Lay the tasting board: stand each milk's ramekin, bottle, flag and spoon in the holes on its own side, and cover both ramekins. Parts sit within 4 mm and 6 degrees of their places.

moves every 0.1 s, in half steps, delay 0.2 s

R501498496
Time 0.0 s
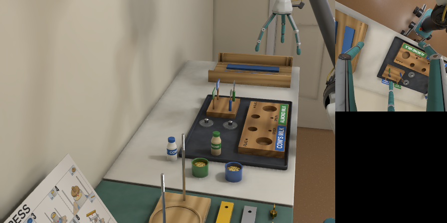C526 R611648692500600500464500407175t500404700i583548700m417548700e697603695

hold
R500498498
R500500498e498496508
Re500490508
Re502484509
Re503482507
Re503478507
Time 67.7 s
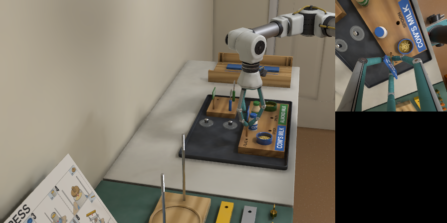C526 R564689600500600500525500403003t500491699i506504699m494504699e630612659

R500498498
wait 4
R500498498
hold
hold
R502502498
R503506496
R503510496
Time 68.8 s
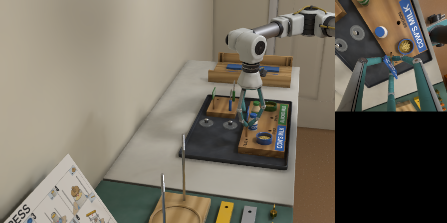C526 R564689600500600500525500403003t500491699i506504699m494504699e630613659

R501510496
R500510498
R500508498
R500506498
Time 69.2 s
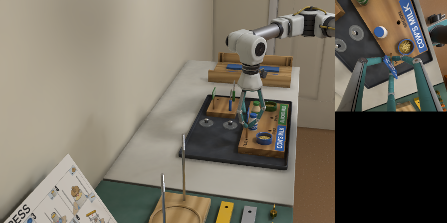C526 R564690600500600500525500403003t500491699i506504699m494504699e630613659

R500506498
R501506496
R501508496500500498500i488492495m511494496
R501508496
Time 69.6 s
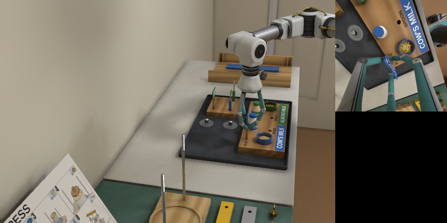C526 R564692600500600500525500403003t500491699i506504699m494504699e630614659

R498510498502502498500
R498512498502502498500
R500512498
R501512496
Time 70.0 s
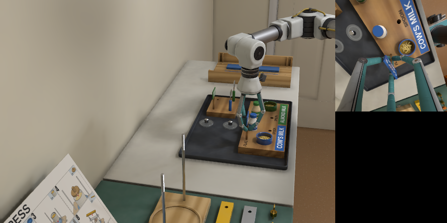C526 R564694600501600500525500403003t500491699i506504699m494504699e629615659

R501512496
R501510496
R500508498
R500506498t500504499i494496498m505496498
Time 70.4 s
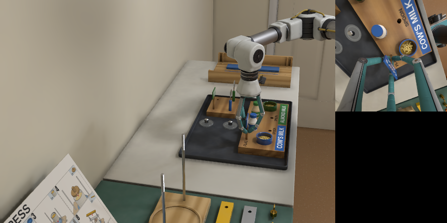C526 R564696600501600501524501403003t500491699i506504699m494504699e629616658

Rt500499500i500500501m500500501
Ri501500500m499501500
R500498498t500498500i501501500m499501500
Rt500498500i502501499m498501499
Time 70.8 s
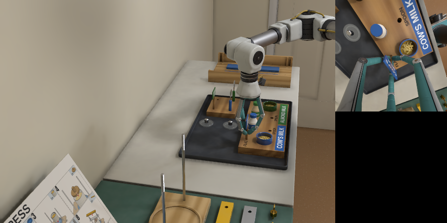C526 R564697600501600501524501403004t500490699i507505699m493504699e629616658

R501494496t500497500i502501500m498501500
Rt500492500i508504500m492505500
Rt500487500i512507500m487507500
Ri512506500
